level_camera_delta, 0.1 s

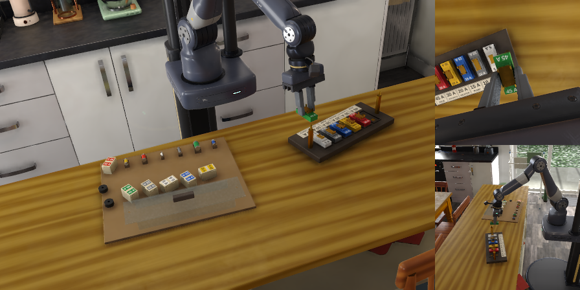R 189 683 1093, 8 98 -16, -86 -1 -50, 25. Base. Camera 823, -5 58 81, 100 9 0

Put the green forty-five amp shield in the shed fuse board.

R549498525500497500475 B500500500
